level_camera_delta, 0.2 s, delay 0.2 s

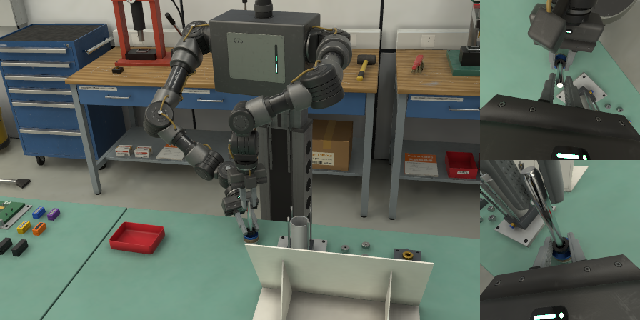R -26 973 1372, 31 50 -81, -93 0 -36, 30. L -26 877 1373, 0 100 0, 96 0 27, 19. Camera 1018, -3 47 88, 100 6 0

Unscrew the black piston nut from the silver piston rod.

R500499500500500500470 L500499500500389500500
